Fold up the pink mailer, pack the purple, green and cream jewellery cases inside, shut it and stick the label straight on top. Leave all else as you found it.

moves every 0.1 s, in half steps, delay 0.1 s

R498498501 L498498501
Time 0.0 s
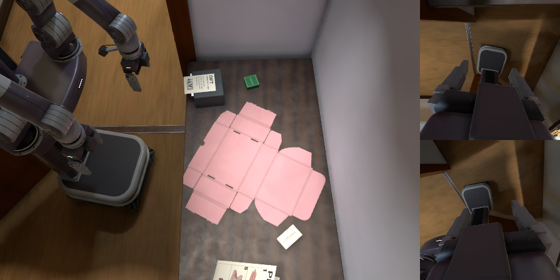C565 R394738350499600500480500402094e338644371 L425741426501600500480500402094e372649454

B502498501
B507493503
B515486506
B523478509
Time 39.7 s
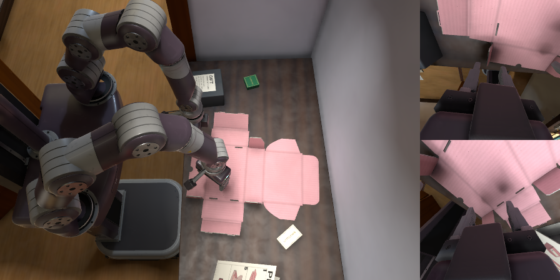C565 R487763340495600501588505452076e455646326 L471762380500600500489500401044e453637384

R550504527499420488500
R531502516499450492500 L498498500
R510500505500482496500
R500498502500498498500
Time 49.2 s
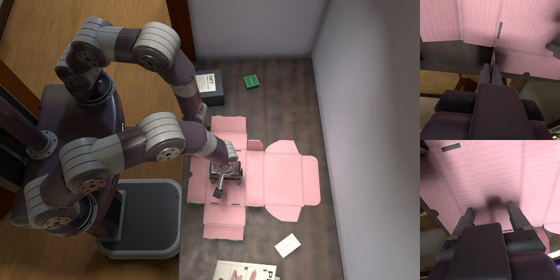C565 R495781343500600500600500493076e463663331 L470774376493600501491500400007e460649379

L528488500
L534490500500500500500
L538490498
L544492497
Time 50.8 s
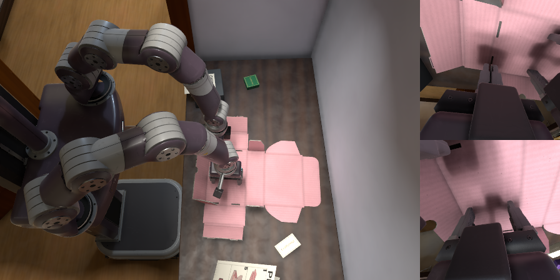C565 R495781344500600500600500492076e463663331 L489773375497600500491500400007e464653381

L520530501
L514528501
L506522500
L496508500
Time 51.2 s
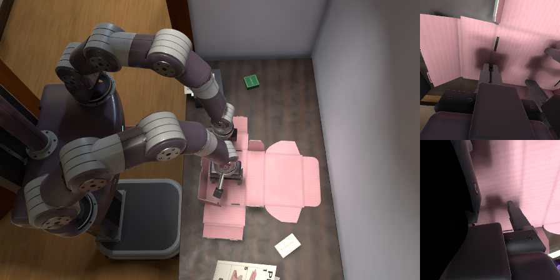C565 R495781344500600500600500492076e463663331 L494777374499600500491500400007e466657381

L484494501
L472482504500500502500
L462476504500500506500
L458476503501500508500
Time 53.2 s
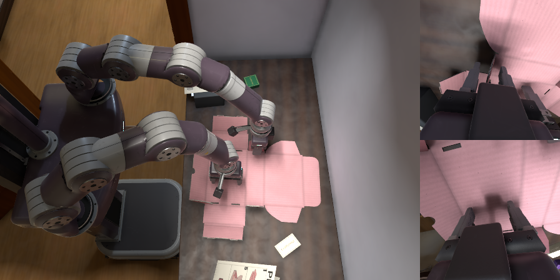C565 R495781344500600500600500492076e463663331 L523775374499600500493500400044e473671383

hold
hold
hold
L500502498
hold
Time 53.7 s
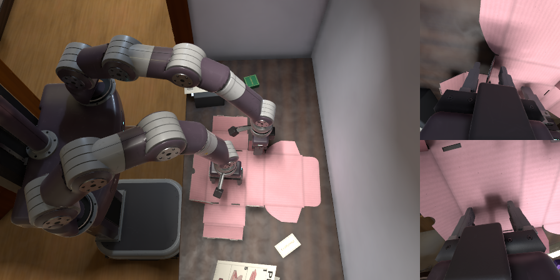C565 R495781344500600500600500492076e463663331 L524775374500600500493500400044e473671383

hold
hold
L502500494500500500486
L505500488500500500463
hold
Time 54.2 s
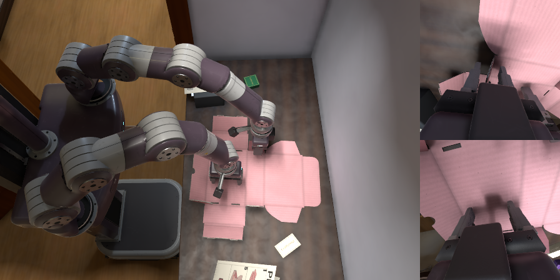C565 R495781344500600500600500492076e463663331 L524775374500600500493500400030e473672383

hold
hold
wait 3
L498496500
L490492501500498496500
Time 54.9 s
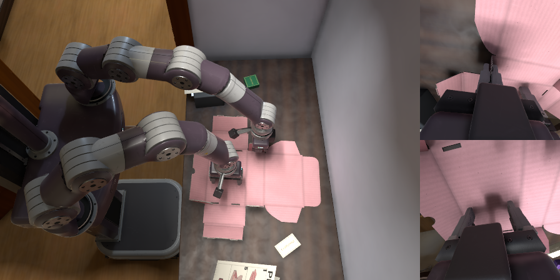C565 R495781344500600500600500492076e463663331 L524775372500600500493500400007e473672382

L478486503500498494500
L468484504500500494500
L462486504500500494500
L456490505500498494500
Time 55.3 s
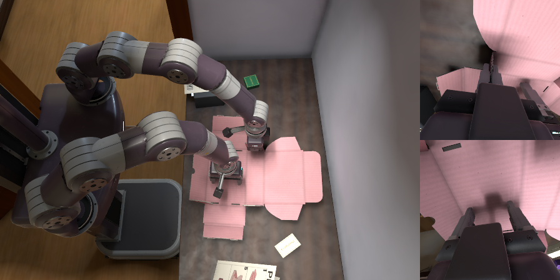C565 R495781344500600500600500492076e463663331 L520773373505600500492500400007e471666382

L452496505500498494500
L450502505502500496500
L450510505502500496500
L452516505500498494500
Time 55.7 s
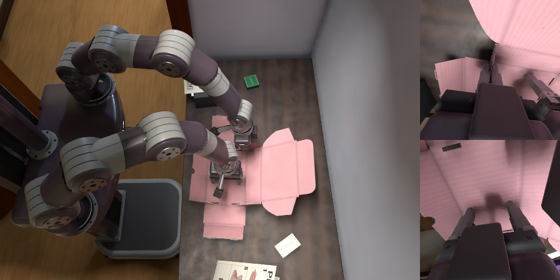C565 R495781344500600500600500493076e463663331 L512772373511599499492500400007e468659382

L456522505500500494500
L462528504500500496500
L470530506502500498500
L478528505502502498500
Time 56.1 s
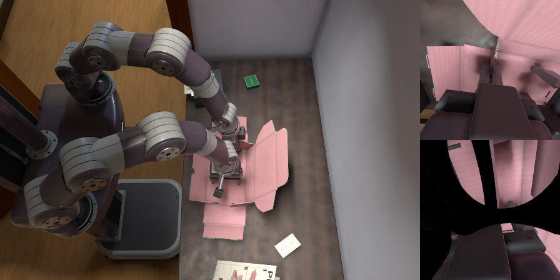C565 R495781344500600500600500493076e463663331 L504776374516599499493500400007e465657381

L486524503
L492520501500502500500
L498514500
hold
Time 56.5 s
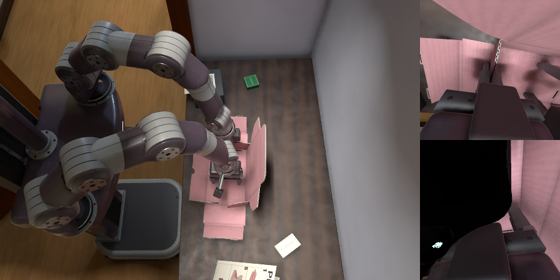C565 R495781344500600500600500493076e463663331 L501779374518598498491500400007e465659381

hold
R492492493500500496500
R487458487500502494503
R489418487499502492500
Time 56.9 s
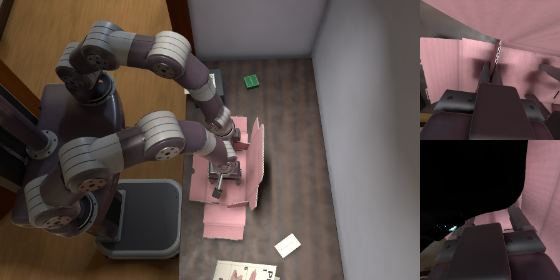C565 R494780343501600500600499493076e462662331 L502779374518598498491500400007e465659381

R485400481500502494505
R469412460500502496500
R456436435500502496505
R445466417
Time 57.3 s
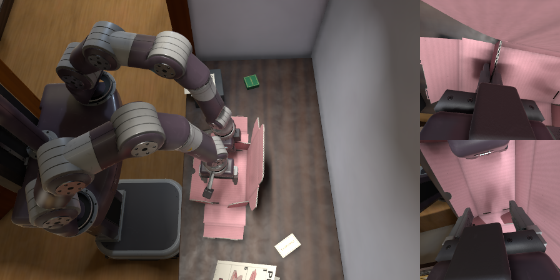C565 R490762337505600500599495491089e455645326 L502779374518598498491500400007e465659381

R442492416
R456522441
R478540471
R499532492
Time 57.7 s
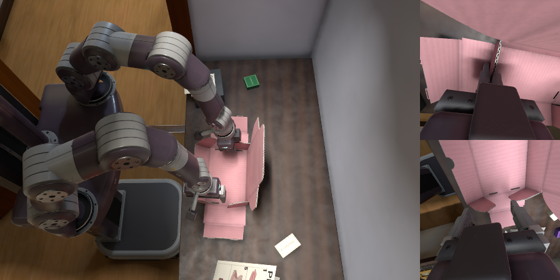C565 R480762323506600501599494490089e450639317 L502779374518598499491500400007e465659381

R516510497
R526496498
R530494498
R532496500
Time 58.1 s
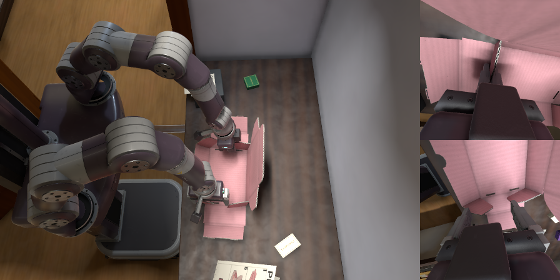C565 R484764322506600500599495491090e453642317 L502779374518598498491500400007e465659381

R534500500500500500500
R534506500500500502500
R532510500500500506491
R522516501500500506500
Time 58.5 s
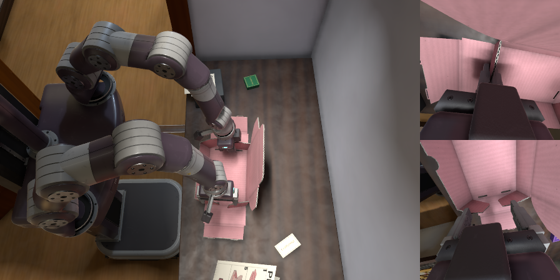C565 R491764322501600500600499491081e457645316 L502779374518598498491500400007e465659381

R514520501500500506487
R504522502
R500520502500500500488
R498522502
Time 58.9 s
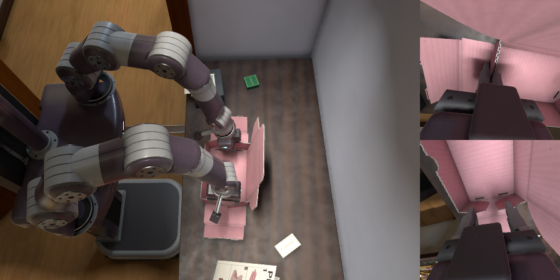C565 R494766323499600500600501491056e460648316 L502779374518598498491500400007e465659381

R494522502
R494522502
hold
hold
L506500500500500502507
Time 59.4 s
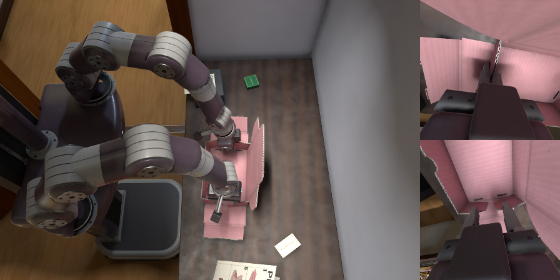C565 R494767323499600500600501491054e460649316 L502779374518598499491500400007e465659381

L514496501500500504535
L508494505501498514500
Re504514502 L493492508502496524500e518498505
L482496507501498520500
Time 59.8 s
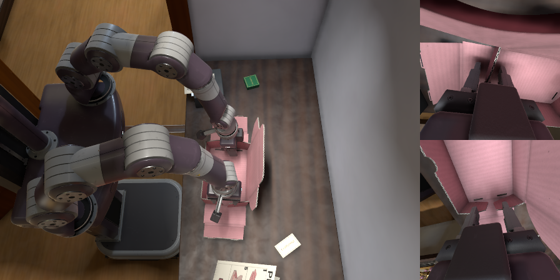C565 R494766323499600500600501491054e460649316 L503779375514599499492500400042e467659381

L476502504
R492522501 L478506501
L484506499500500500484
L492506497
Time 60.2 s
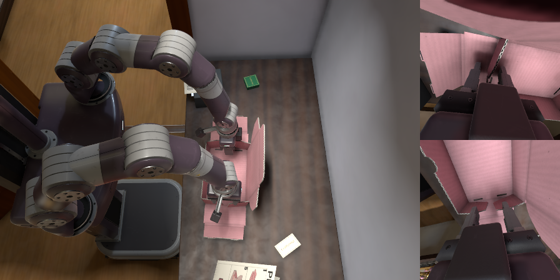C565 R494766323499600500600501491054e460649316 L499779376505600500492500400042e468659382

L496504494500500500460
L500502496
hold
hold
